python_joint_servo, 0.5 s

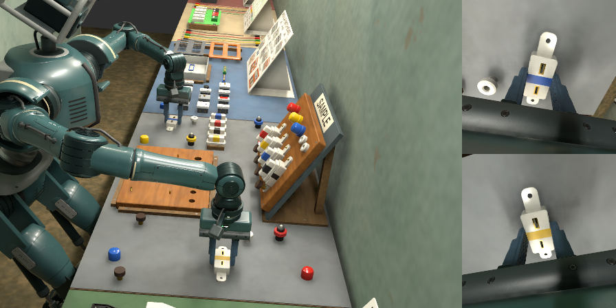R joints 101 40 -114 59 -73 80 -82, 588 -352 819, 0 1 -100, -99 -14 0, 35. L joints 72 93 -74 135 89 -88 -47, 291 355 818, 0 0 -100, -100 -3 0, 35. Torso joints 260. Base. Camera 696 -1318 1595, -10 88 -46, 98 15 8
right.servo_j([1.760, 0.697, -1.992, 1.022, -1.281, 1.391, -1.440])
right.gripper.move(0.035)
left.servo_j([1.254, 1.626, -1.297, 2.354, 1.547, -1.529, -0.814])
left.gripper.move(0.035)
torso.move(0.260)
base.move(0.000, 0.000, 0.000)

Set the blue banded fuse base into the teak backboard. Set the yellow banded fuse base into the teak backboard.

right.gripper.move(0.000)
left.servo_j([1.347, 1.455, -1.181, 2.394, 1.671, -1.707, -0.370])
left.gripper.move(0.025)
